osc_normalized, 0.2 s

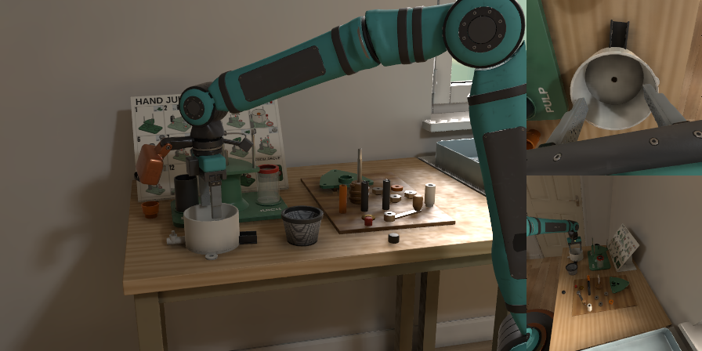R 486 516 88, 0 0 -100, -100 -9 0, 78. Camera -672 712 505, 92 -25 -29, -27 -96 -3

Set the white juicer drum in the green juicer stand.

[-0.003, -0.002, -0.050, 0.000, 0.000, 0.000, -0.41]
